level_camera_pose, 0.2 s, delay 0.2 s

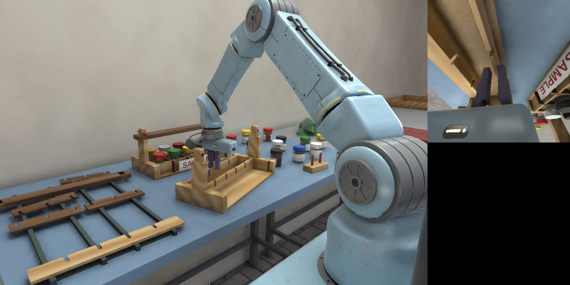R -4 327 937, 1 100 -1, -84 1 54, 13. Base. Camera 383, 0 26 97, 100 0 0
R499582484501600499416501554013 B500500500

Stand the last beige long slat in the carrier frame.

R499564484
